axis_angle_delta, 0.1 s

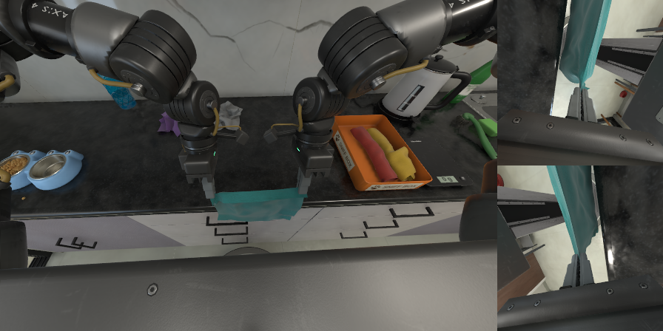R 296 -145 151, -39 0 -92, 92 -1 -39, 3. L 297 80 150, -38 0 -92, -92 0 38, 2. Base. Head -3 56. Camera 121 -4 520, 56 -3 -83, -5 -100 0

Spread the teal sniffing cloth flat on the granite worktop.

right position: 2.3 -0.1 -2.0; rotation: 0.14 -0.99 0.05 1.5; gripper: 0.5
left position: 2.4 0.0 -2.0; rotation: -0.05 -1.00 0.08 0.9; gripper: 0.0
base: 0.0 0.0 0.0
